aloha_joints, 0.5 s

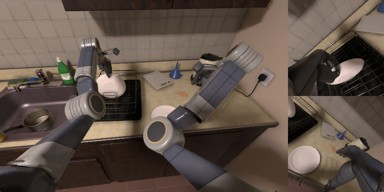R joints -34 77 56 91 -44 -99 -45, 577 -199 1190, 0 0 -100, 99 14 0, 96, tips 15 -12 123, 21 106 124, 4 106 125, -13 107 122, -28 104 102. L joints 2 83 27 23 -22 -71 -6, 757 270 1127, -7 -5 -100, -99 -10 8, 0, tips 15 -42 122, 21 -56 124, 7 -55 124, -10 -43 56, -22 -42 51. Torso joints 691. Camera 118 7 1559, 74 6 -67, 8 -100 0
[0.035, 1.445, 0.468, 0.407, -0.377, -1.247, -0.108, 0.00, 0.015, -0.042, 0.122, 0.021, -0.056, 0.124, 0.007, -0.055, 0.124, -0.010, -0.043, 0.056, -0.022, -0.042, 0.051, -0.597, 1.337, 0.984, 1.584, -0.766, -1.720, -0.781, 1.00, 0.015, -0.012, 0.123, 0.021, 0.106, 0.124, 0.004, 0.106, 0.125, -0.013, 0.107, 0.122, -0.028, 0.104, 0.102, 0.691]

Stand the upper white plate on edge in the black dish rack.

[0.040, 1.423, 0.469, 0.391, -0.371, -1.217, -0.114, 0.00, 0.019, -0.068, 0.109, 0.020, -0.043, 0.119, 0.006, -0.043, 0.117, -0.010, -0.043, 0.056, -0.022, -0.042, 0.051, -0.593, 1.338, 0.985, 1.567, -0.766, -1.712, -0.773, 1.00, 0.015, -0.012, 0.123, 0.021, 0.106, 0.124, 0.004, 0.106, 0.125, -0.013, 0.107, 0.122, -0.028, 0.104, 0.102, 0.690]
